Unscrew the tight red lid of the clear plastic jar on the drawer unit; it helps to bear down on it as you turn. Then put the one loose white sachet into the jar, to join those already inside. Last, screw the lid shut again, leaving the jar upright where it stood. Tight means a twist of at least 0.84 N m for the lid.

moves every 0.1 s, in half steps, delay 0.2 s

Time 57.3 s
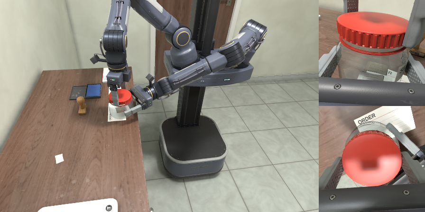C539 R463631422499600500507500600089e464545496 L462642421417509444444500583095e578598460

R502496501500406500500
R502492501498430499500
R502490501500456500500
R501490503500474500500
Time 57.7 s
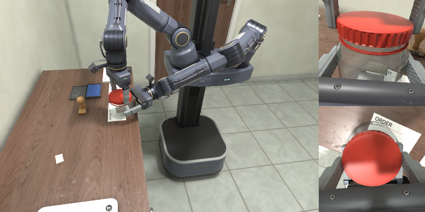C539 R463631422500600500435500576089e460550497 L461643421417509444444500583095e578599460

R502492501
hold
R503496504500500500500
hold
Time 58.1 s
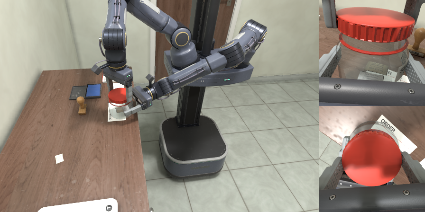C539 R463630422500600500420500560089e459550498 L461643421417509445444500583095e578599460

R502494501
R501478489500502500500
R499462472
R498464437500504500500
R494478403500506500500e497550411
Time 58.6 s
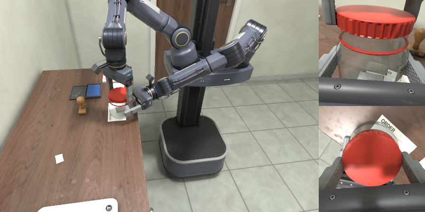C539 R463628421500600500420500560089e459550497 L461643421417509445444500583095e578599460

R493488377500508500500e507566385
R492496374499510502500e522568377
R495526385499510502500
R495562401499510502500
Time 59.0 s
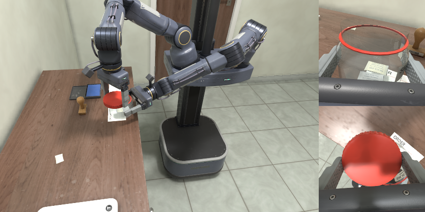C539 R462623403501600500422500563089e460558481 L461643421417509445444500583095e578599460

R495600438499510502500
R498620474497510501500
R498614499497508501500
R501598503497506501500e486554492
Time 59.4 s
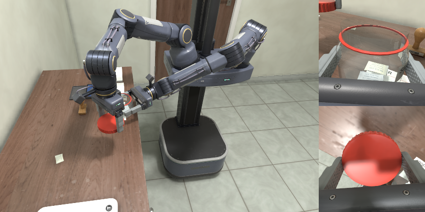C539 R461634383501600501427500568089e466573461 L461643421417509445444500583095e578599460

R502568501499504502500
R502544501
R501518503
hold
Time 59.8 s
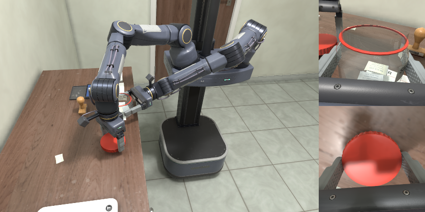C539 R461655382500600500430500571089e464582459 L461643421417509445444500583095e578599460

hold
hold
R501498503500502500513
hold
hold
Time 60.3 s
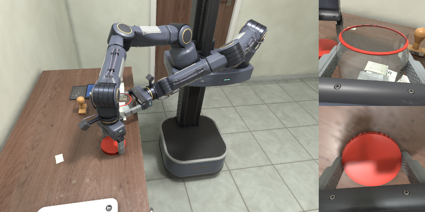C539 R461658382500600500430500572089e464583459 L461643421417509445444500583095e578599460

hold
hold
hold
R501494503
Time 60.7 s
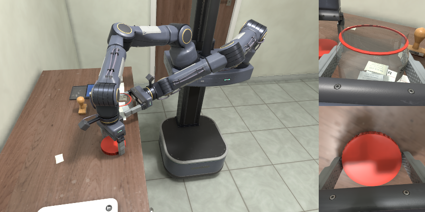C539 R461658382500600500431500572102e464583459 L461643421417509445444500583095e578599460

R497474501
R486454497498500503500
R450446484484508528500
R411454471470518554500
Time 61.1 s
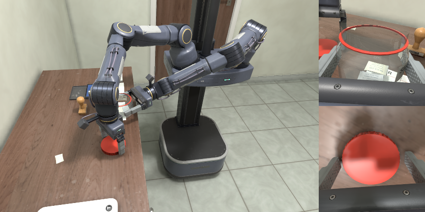C539 R460655382500600500431500572102e464583459 L461643421417509445444500583095e578599460

R383466463456524572500e500454521
R375480461447526578500e503472511
R379486463444522576500e506490497
R396484465450516566500e511508483
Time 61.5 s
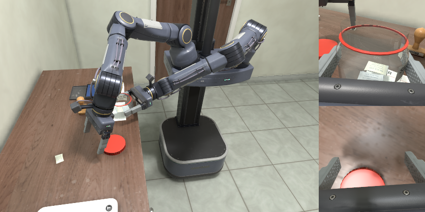C539 R441647375461590480442493581102e464574462 L461642421417509445444500583095e578599460

R420484472459510548500e508520482
R444488481473506533500e505524482
R470494492486504517500e501520489
R489496499493502508500
